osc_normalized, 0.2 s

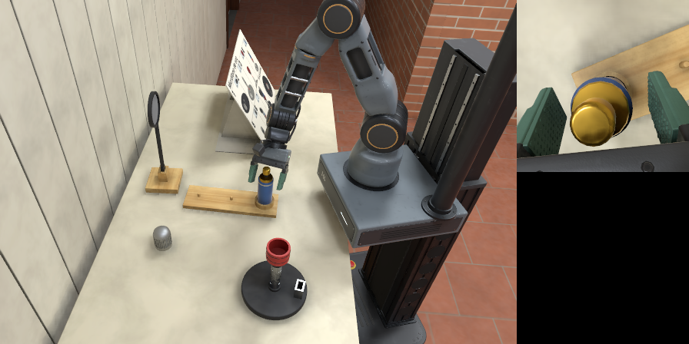R 356 -49 920, 30 49 -82, 85 -53 0, 75. Base. Camera 596 815 1753, -18 -73 -66, -98 21 4

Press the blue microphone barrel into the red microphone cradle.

[0.000, 0.000, 0.000, 0.000, 0.000, 0.000, 0.26, 0.000, 0.000, 0.000]
